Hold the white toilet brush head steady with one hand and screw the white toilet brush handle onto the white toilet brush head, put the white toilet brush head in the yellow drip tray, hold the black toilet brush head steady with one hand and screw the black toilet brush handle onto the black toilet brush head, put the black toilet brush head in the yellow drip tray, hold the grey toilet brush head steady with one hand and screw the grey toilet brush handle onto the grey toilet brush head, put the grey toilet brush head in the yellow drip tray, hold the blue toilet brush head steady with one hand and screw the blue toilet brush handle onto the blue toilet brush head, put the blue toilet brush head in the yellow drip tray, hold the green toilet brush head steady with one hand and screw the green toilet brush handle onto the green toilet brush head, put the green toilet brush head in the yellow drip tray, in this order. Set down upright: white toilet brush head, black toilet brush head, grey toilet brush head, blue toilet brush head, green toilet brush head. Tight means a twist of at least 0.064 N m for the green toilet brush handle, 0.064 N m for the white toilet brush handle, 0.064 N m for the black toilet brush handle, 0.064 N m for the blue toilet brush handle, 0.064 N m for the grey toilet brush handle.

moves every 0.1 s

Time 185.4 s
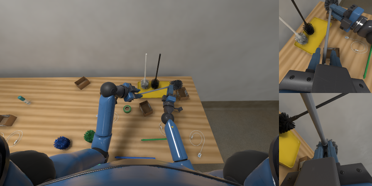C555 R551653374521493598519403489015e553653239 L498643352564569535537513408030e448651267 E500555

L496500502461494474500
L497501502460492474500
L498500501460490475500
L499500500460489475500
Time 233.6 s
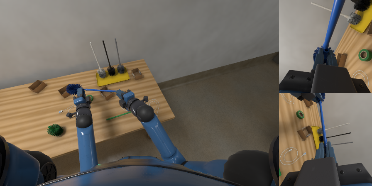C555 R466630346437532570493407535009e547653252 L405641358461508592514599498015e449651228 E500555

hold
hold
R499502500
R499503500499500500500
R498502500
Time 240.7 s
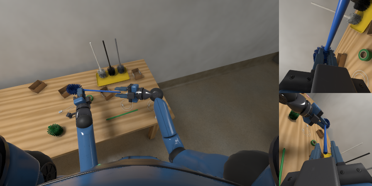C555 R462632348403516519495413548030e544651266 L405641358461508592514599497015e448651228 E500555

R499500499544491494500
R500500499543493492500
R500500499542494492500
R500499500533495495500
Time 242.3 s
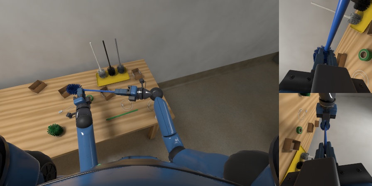C555 R462632348403514517483402486009e544651267 L405641358461508592514599498015e449651228 E500555

R500499500449507509500
R500499499444508510500
R500500499443508510500
R500500499443508510500
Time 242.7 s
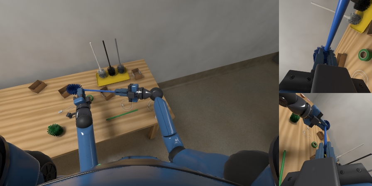C555 R462632348403514517501425566009e544651267 L405641358461508592514599497015e449651228 E500555

R500499500444508510500
R500499500444508510500
R500500500444508510500 L500500500500500501500
R500500500444508511500
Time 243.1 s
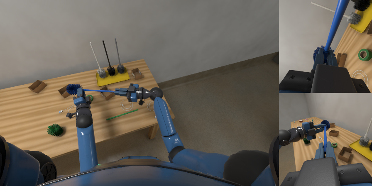C555 R462632348403515517518503598009e544651267 L405641358461508592514599497015e448651228 E500555

R500499500443508511500
R500499499443508510500
R500499499444508510500
R500499500444508511500 L500499500
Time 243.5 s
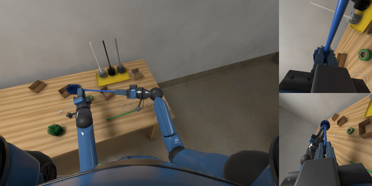C555 R462632348403515517522572565009e544651267 L405641358461508592514599497015e448651228 E500555

R500499500443508511500
R500499500443508510500
R501500500444508510500
R501500499444508510500
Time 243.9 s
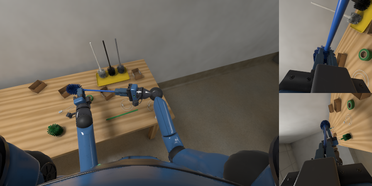C555 R462632348403514517509596472009e544651267 L405641358461508592513599497015e448651228 E500555

R500500499444508510500
R500500499444508510500
R500500500443508510500
R500500500443508510500
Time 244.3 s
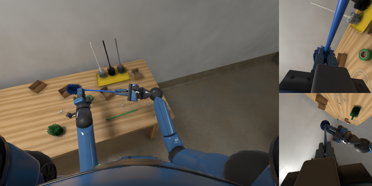C555 R462632348403515517492550414009e544651267 L405641358461508592513599497015e448651228 E500555

R500499500444508510500
R500499499444508510500
R500499499443508510500
R500500499443508511500
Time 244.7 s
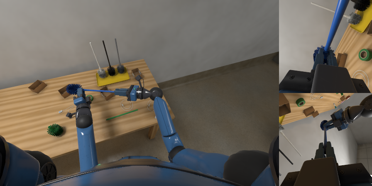C555 R462632348403515517478454414009e544651267 L405641358461508592513599497015e449651228 E500555

R500500500457506508500
R500500500480503504500 L500500500
hold
hold
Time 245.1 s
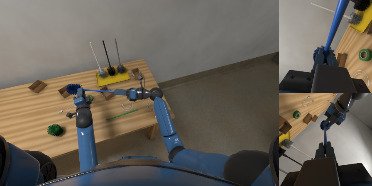C555 R462632348403514517478430432009e544651267 L405641358461507592513599497015e449651228 E500555

hold
R500499499500500500515
R500499500500500500511
hold
hold
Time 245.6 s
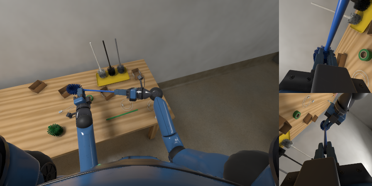C555 R462632348403515517478430432019e544651267 L405641358461508592513599497015e448651228 E500555

hold
hold
R500500499513498498500
R500500499536494494500
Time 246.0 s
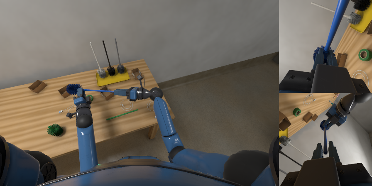C555 R462632348402514517478443421020e544651267 L405641358461508592513599497015e448651228 E500555

R500500500552492491500
R500499500556492490500
R500499500556492490500
R500500500557492490500
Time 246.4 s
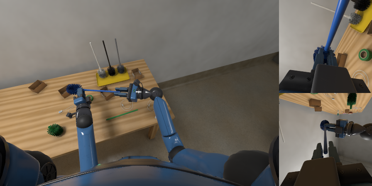C555 R462632348403514517487526404020e544651267 L405641358461508592513599497015e448651228 E500555

R500500500557492490500
R500500499556491490500
R500500499556491490500
R500500500557492491500
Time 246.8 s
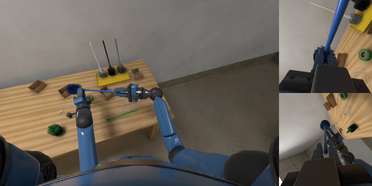C555 R462632348402514517506591459020e544651267 L405641358461508592513599497015e448651228 E500555

R500499500557492491500
R500499500556492490500
R500500500556492490500
R500500500556492490500
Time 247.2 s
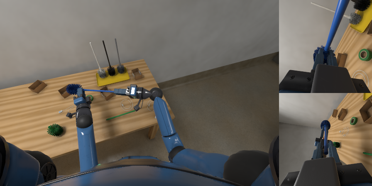C555 R462632348402514517519592534020e544651267 L405641358461508592513599497015e448651228 E500555

R500500500557492490500
R500499499557492490500
R501500499556492490500
R501500500556492489500
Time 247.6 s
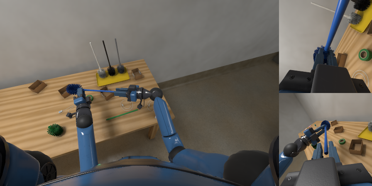C555 R462632348402514517519518596020e544651267 L405641358461508592513599497015e448651228 E500555

R500500500556492490500
R500499500557491490500
R500500500557492490500
R500500500557492490500
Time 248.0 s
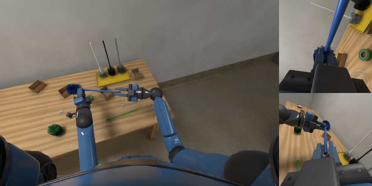C555 R462632348402514517504435576020e544651267 L405641358461508592513599497015e448651228 E500555

R500500499556492490500
R500499500556492490500
R500499500557492490500
R500500500557492490500
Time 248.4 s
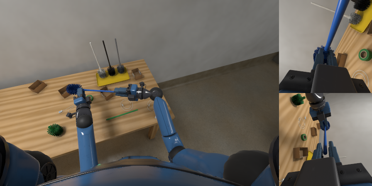C555 R462632348403514517485401498020e544651267 L405641358461508592513599497015e448651228 E500555

R500500500543493493500
R500500500520497497500
hold
hold
R500499499500500500480
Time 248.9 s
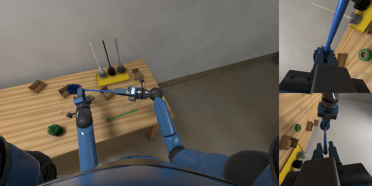C555 R462632348402514517481407469020e544651267 L405641358461508592513599497015e448651228 E500555

hold
hold
hold
R500500500
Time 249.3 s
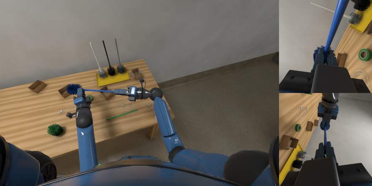C555 R462632348403514517481407469009e544651267 L405641358461508592513599497015e448651228 E500555

hold
R500500500496500501500
R500500500475503504500
R500499499454506508500
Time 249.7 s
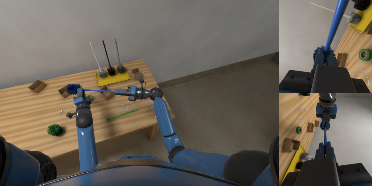C555 R462632348403514517482404477009e544651267 L405641358461508592513599497015e448651228 E500555

R500499499446508510500
R500500499444508510500
R500500500443508510500
R500500500443508510500
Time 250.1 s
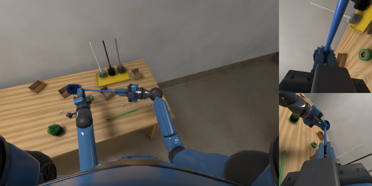C555 R462632348403515517501425566009e544651267 L405641358461508592513599497015e448651228 E500555

R500499500444508510500
R500499500444508510500
R500499500444508511500
R500500500443508511500
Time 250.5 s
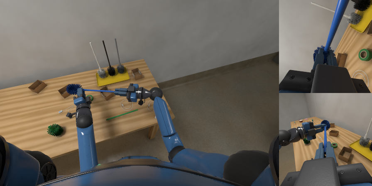C555 R462632348403515517518503598009e544651267 L405641358461508592513599497015e448651228 E500555

R500500500443508510500
R500499499444508510500
R500499499444508510500
R500499500444508510500
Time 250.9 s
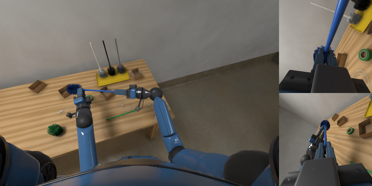C555 R462632348403515517522579557009e544651267 L405641358461508592513599497015e448651228 E500555

R500500500443508511500
R500500500443508511500
R500499500444508510500
R500499499444508510500
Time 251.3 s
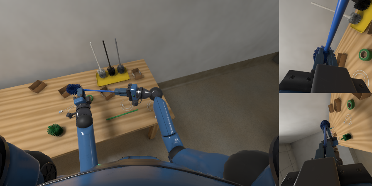C555 R462632348403515517510596472009e544651267 L405641358461508592513599497015e448651228 E500555

R500500499444508510500
R500500499444508510500
R500500500443508510500
R500499500443508510500
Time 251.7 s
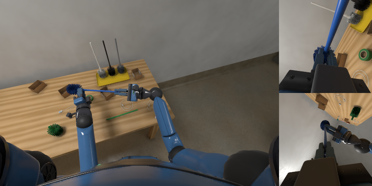C555 R462632348403515517492550414009e544651267 L405641358461508592513599497015e448651228 E500555

R500499500444508510500
R500499499444508510500
R500500499443508510500
R500500499447508510500
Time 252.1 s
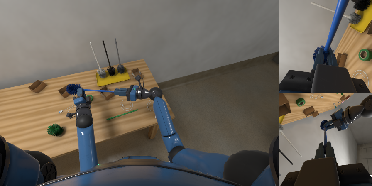C555 R461632348403515517479464409009e544651267 L405641358461508592513599497015e448651228 E500555

R500500500468505506500
R500499500489501502500
hold
hold
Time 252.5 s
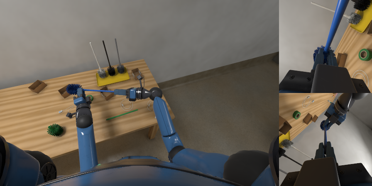C555 R461632348403515517478430432009e544651267 L405641358461508592513599497015e448651228 E500555

R500500499501500500515
R500500499501500500511
hold
hold
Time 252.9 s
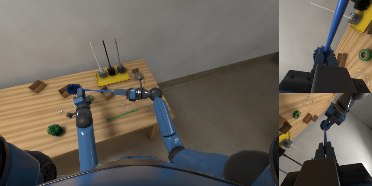C555 R461632348403515517477431432017e544651267 L405641358461508592513599497015e448651228 E500555

hold
hold
R500499500504499500500
R500499500524496496500
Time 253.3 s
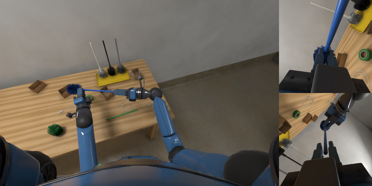C555 R461632348402514517478432430020e544651267 L405641358461508592513599497015e448651228 E500555

R500500500545493492500
R500500500554492491500
R500499500557492490500
R500499500557492490500
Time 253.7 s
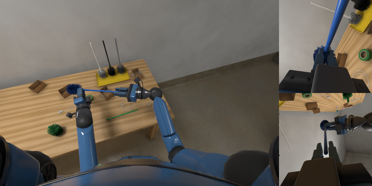C555 R461632348403514517483505401020e544651267 L405641358461508592513599497015e448651228 E500555

R500500499556492490500
R500500500557492490500
R500500500557491490500
R500500500556491490500
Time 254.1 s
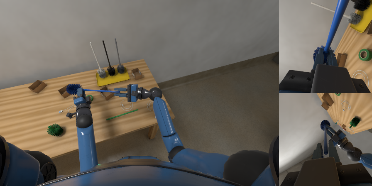C555 R461632348403514517501580440020e544651267 L405641358461508592513599497015e448651228 E500555

R501500500556492490500
R501499500557492490500
R500499499556492490500
R500500499556491490500
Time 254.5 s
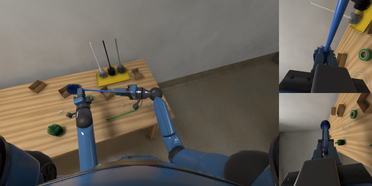C555 R461632348403514517518595524020e544651267 L405641358461508592513599497015e448651228 E500555

R500500500557491490500
R500500500557492490500
R500500500556492490500
R500500500556492490500
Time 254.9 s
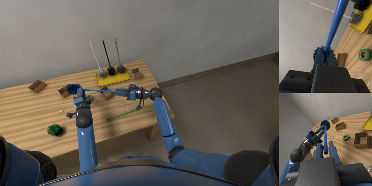C555 R461632348403514517522549585020e544651267 L405641358461508592513599497015e448651228 E500555

R500499500556492490500
R500500499556491490500
R500500499557491490500
R500500500557492491500
